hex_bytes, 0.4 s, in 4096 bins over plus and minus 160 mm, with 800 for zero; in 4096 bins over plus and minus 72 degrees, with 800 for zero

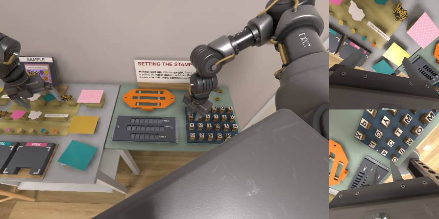R 130 576 364, 0 100 0, 71 0 -70, 33. L -517 508 388, 0 100 0, 92 0 39, 110. Base. Head -28 55. Camera 713, 0 82 57, 100 0 0

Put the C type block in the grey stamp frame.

9D78F198E7FA7F9C00B42800800800800800800000800800800800800
